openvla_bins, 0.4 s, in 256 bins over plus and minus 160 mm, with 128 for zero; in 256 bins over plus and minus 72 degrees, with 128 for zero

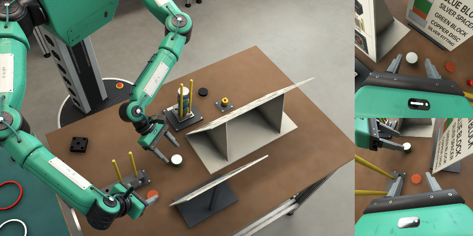R -103 240 1026, 46 -6 89, 76 54 -35, 64. L -25 123 1134, 61 69 39, -50 72 -48, 64. Camera 1080, 0 -56 -83

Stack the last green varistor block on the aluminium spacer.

128 141 147 128 128 128 149 128 128 129 128 127 128 147
